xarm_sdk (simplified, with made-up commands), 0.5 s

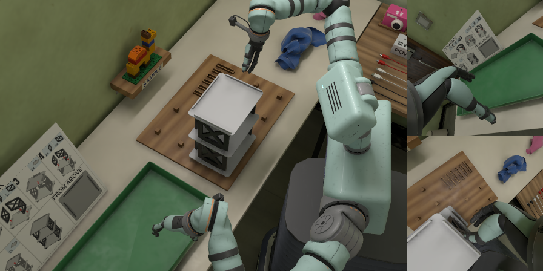R 398 -292 294, 20 67 -72, -24 -68 -70, 22, tips 13 22 105, 18 56 105, 4 57 105. L 483 284 245, 0 0 -100, -100 0 0, 81, tips 13 10 103, 18 -89 104, 3 -90 105. Base. Camera 308 810 1478, 11 -57 -82, -98 -21 1
right.set_servo_cartesian([397.7, -291.8, 294.4, -135.9, 1.4, -17.8])
right.set_gripper_position(227)
right.move_thumb(13.0, 22.3, 104.5)
right.move_index(18.0, 56.1, 104.8)
right.move_middle(3.9, 56.7, 105.2)
left.set_servo_cartesian([482.5, 284.3, 245.0, 179.8, 0.0, -90.0])
left.set_gripper_position(850)
left.move_thumb(12.7, 10.3, 103.3)
left.move_index(17.8, -89.0, 104.3)
left.move_middle(3.5, -89.5, 105.2)
base.move(0.0, 0.0, 0.0)

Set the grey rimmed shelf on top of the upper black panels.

right.set_servo_cartesian([383.9, -341.4, 358.9, -136.0, 1.5, -17.7])
right.set_gripper_position(228)
right.move_thumb(12.9, 22.2, 104.5)
right.move_index(17.9, 55.6, 104.8)
right.move_middle(4.0, 56.3, 105.1)
left.set_servo_cartesian([482.6, 284.4, 244.8, 179.8, 0.0, -90.0])
base.move(-0.1, 0.2, 0.0)
